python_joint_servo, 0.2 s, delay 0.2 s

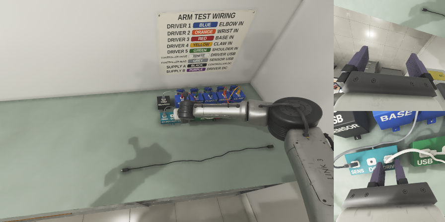R joints 88 30 -113 88 59 -56 78, 642 -165 878, 47 -3 -88, -7 -100 0, 27. L joints 158 76 -125 128 121 -106 52, 310 366 1218, 0 0 -100, 0 -100 0, 94. Torso joints 328. Base. Head -10 52. Camera 234 -13 1471, 61 -11 -79, -17 -98 0
right.servo_j([1.541, 0.520, -1.977, 1.532, 1.030, -0.975, 1.353])
right.gripper.move(0.027)
left.servo_j([2.756, 1.329, -2.175, 2.240, 2.119, -1.850, 0.907])
left.gripper.move(0.094)
torso.move(0.328)
base.move(0.000, 0.000, 0.000)
head.move(-0.174, 0.906)

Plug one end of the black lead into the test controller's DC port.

right.servo_j([1.547, 0.527, -1.975, 1.545, 1.033, -0.982, 1.354])
left.servo_j([2.756, 1.330, -2.176, 2.241, 2.119, -1.849, 0.908])
head.move(-0.173, 0.906)
